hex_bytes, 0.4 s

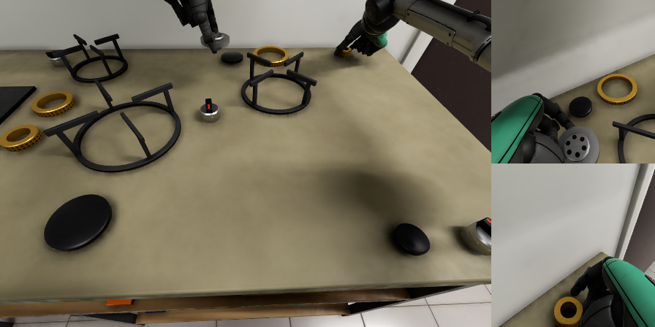R 285 264 637, -31 82 49, 85 0 53, 28, tips 14 17 124, 15 77 125, 6 43 74, -10 40 66, -22 39 59. L -61 176 471, 34 94 1, 4 -1 -100, 35, tips 14 -11 124, 14 -77 125, 6 -45 63, -10 -42 56, -22 -41 51. Base. Camera 283, 1 77 63, 100 -1 0

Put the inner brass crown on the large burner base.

7D67FA83E800800800CD280B82E8028027BA8018008008008008008008008008007FC804800800800800CA8800800800800800800800800800800800800800800800800800800
